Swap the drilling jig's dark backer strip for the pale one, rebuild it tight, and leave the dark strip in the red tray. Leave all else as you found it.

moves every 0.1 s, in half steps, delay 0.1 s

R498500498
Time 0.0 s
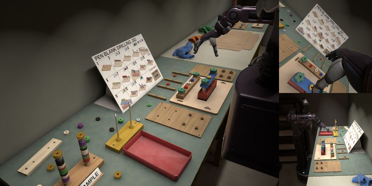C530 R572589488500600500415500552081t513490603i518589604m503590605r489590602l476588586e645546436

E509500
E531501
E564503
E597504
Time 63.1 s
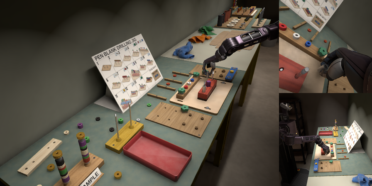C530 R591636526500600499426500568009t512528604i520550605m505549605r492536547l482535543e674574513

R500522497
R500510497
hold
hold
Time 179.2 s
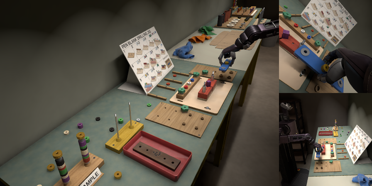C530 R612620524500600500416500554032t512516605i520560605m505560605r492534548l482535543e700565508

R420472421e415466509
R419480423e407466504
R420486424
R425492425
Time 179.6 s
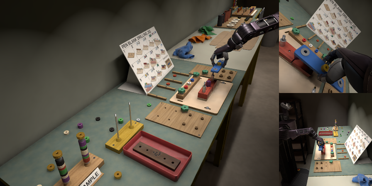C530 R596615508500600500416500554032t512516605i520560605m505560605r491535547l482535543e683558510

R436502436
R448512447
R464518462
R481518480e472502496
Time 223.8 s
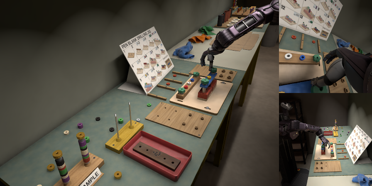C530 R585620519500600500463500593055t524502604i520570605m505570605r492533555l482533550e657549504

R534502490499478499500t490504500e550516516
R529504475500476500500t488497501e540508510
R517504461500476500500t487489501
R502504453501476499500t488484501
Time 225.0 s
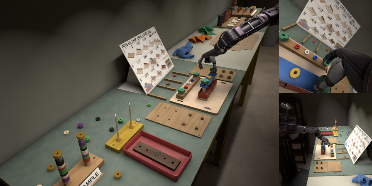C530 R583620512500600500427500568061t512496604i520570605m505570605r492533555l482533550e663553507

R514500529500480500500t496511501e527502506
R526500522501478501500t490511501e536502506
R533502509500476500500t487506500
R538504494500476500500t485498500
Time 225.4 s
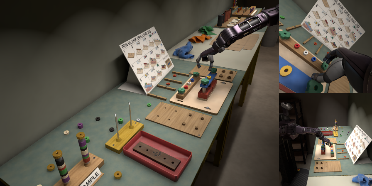C530 R582620517500600500417500555043t526514604i520570605m505570605r492533555l482533550e667553508

R533506476500478500500t486490500
R524504462500478500500t490484500
R508504456501478499500t496483500
R491502456501478499500t502486500
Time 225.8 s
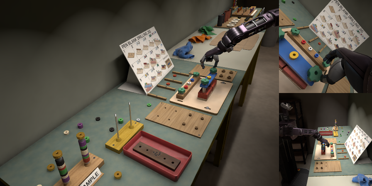C530 R588620516500600500410500544039t507518603i520570605m505570605r492533555l482533550e674554509

R477500463499478499500t505491500
R469500474499478499500t508495501
R467498489500478500500t510500501
R466498501501478501500t508505501
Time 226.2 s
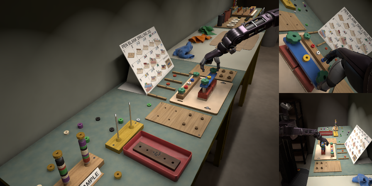C530 R586621509500600500404500529057t504500603i520570605m505570605r492533555l482533550e671554509

R471500514500478500500t505508501
R481500526500478500500t500510501
R497500530500478500500t495510500
R513502531501478501500t493509500
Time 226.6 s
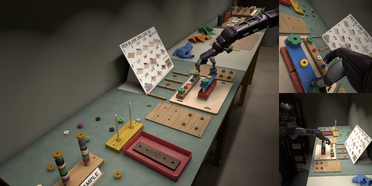C530 R580620509501600500401500512056t524501604i520570605m505570605r492533555l482533550e667557509

R526504524500478500500t490503500
R537504513500478500500t489496501
R541506494500478500500t487490501e533514506
R539506479500476500500t489484501e530506503
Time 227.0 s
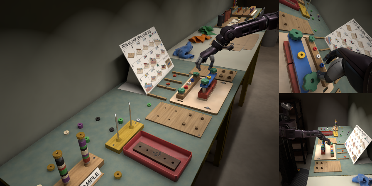C530 R582620513500600500400500499036t520521603i520570605m505570605r492533555l482533550e671561511

R530506465500476497500t495481501e520506502
R514502458499478499500t502484500
R498500458499480499500t505489500
R486500462500480500500t508495500
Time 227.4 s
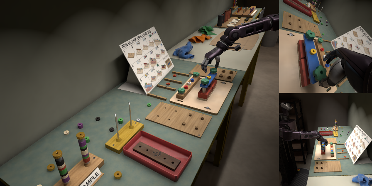C530 R588621510500600500401500483050t503508604i520570605m505570605r492533555l482533550e675562511

R482500472500482500500t509500501
R482500481500488500500t509505501
R494500480500494500500t506508501
R508498480t503509501
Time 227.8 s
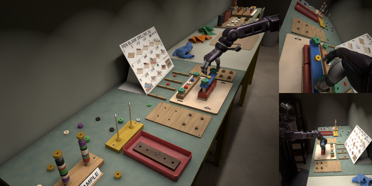C530 R586621503500600500404500471060t511497604i520570605m505570605r492533555l482533550e672564511

R531498493t501509500
R546498515t498505500
R536500538
R512500552e510508501
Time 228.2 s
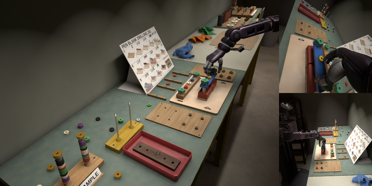C530 R590621502500600500405500469049t515508604i520570605m505570605r492533555l482533550e677564512

R497500538e497502500
Rt499500500e497500500
hold
hold
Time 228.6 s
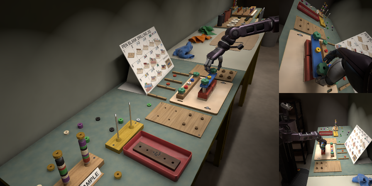C530 R592621510500600500405500469049t513509604i520570605m505570605r492533555l482533550e678565512

hold
R500498497500488500500t500512500i500488500m500488500
R500498497500478500500
R499500499500478500500t500511500i500488500m500488500
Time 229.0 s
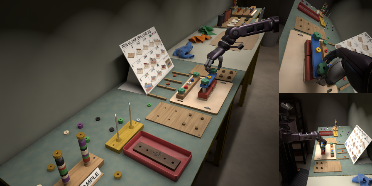C530 R592621510500600500406500467044t513511605i520567606m505567605r492533555l482533550e678566512

R499498499500486500500t500503500i500499500m500495500
Rt500504499i500496499m500499499
R503500497503502500500t501514496i499491497m500495497r500501498l500500499
R503500497503520500500t502522493i498486496m499490496r500500497l501500498
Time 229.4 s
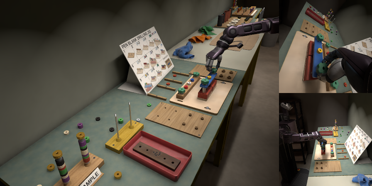C530 R592621510500600500410500456029t513518605i520561606m505559606r492533555l482533550e676568512

R500498497500538500500
R500498497500560500500t503522493i498485496m500488496r500500498l501500498
R500498497500574500500t503522493r500500498l500500498e508444488
R501498496500580500500t503524492i498484496r500500498e502450489
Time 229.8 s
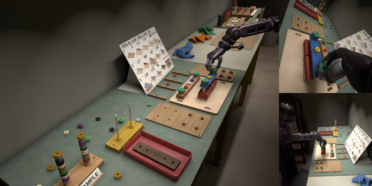C530 R592621510500600500402500479025t512521604i520560605m505558605r492533552l483533548e679564512

R501500496500582500500m500488496r500500498l500500498e500486497
R501500496500584500500r500500498
R500498497500592500500r500500498l500501498
R500498497500598500500
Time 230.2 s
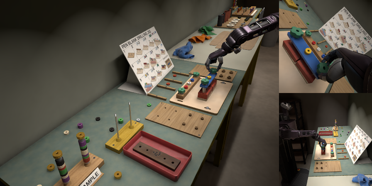C530 R592621510500600500404500528025t512521604i521559605m505558605r492533550l482533546e678559511

R500498497500600500500e435484491
R500498497500600500500t504523492r500501499l500501499e418464479
R498500496500600500500e404440463
R498500496501600499500e394428446
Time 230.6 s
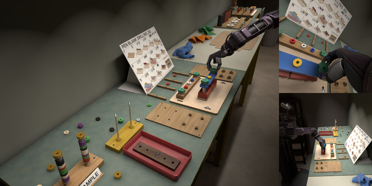C530 R592621510500600500449500586025t512521604i521559606m505558605r492534548l482534544e666555509

R500498497501602499500t504522493i497486496m500489496r499501499e393430434
R500498497501594499500e404444430
R500498497500578500500e424462438
R500498497500556500500
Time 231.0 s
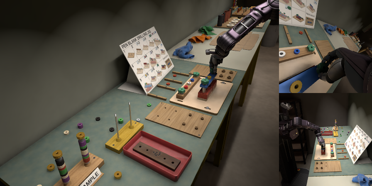C530 R592621510500600500514500599025t512520604i521559605m505558605r491535547l482535543e646542497

R500498497500530500500t506521493m499490496r500501500
hold
R501498496500502500500
Rt507522493
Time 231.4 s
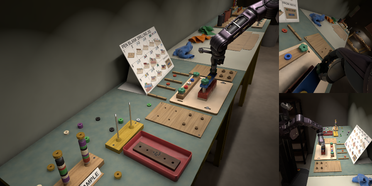C530 R592621510500600500538500592025t511520604i521559605m505557605r491535547l482535543e640541492

hold
R500498497500508500500e493496493
R500498497500520500500
R500498497500530500500
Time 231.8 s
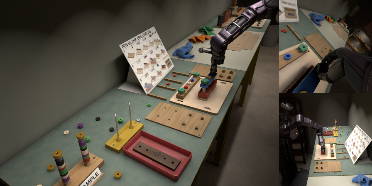C530 R592621510500600500540500592025t512520604i521559605m505557604r491536547l482535543e639540492

R500498497500532500500e478504488
R498498496501524501500
hold
R500498497500504500500
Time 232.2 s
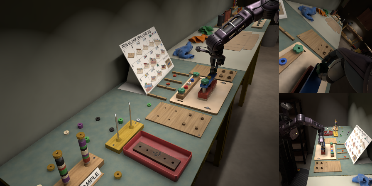C530 R592621510500600500556500583025t511520604i521559606m505557604r491536547l482535543e636541490

Rt509522493i497485496
hold
Rt506514496i498490497m500494498
Rt501503500i499497500m500499500
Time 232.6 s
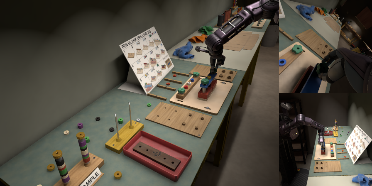C530 R592621510500600500557500582025t511520604i521559606m505557604r491536547l482535543e635541490

Rt499499500i500501500m500502500
Rt499497500i500504500m500504500
Rt500494500i500506500m500507500r500500501l500500501
Rt502488499i499512499m500512500
Rt502491500i499508499m500509500r500498505l501498503
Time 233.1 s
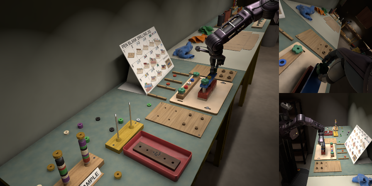C530 R592621510500600500558500582033t510516604i521563606m505561605r491536547l482535543e636541490

Rt502496500i499504499m501505500r500499503l500499503
R500498497500494500500i500499500l501498503
R500500497500476500500r500500502l501499503
R500498497500454500500
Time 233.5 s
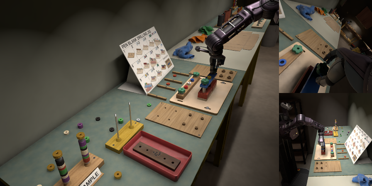C530 R592621510500600500557500582049t512508604i520570605m505570605r491534551l482533547e636541490

R501498499500426500500e540476510
R501498499500408500500r500500502l500500501
R501500496500396500500l500500501e583504546
R500500494500398500500r500500502e605546575
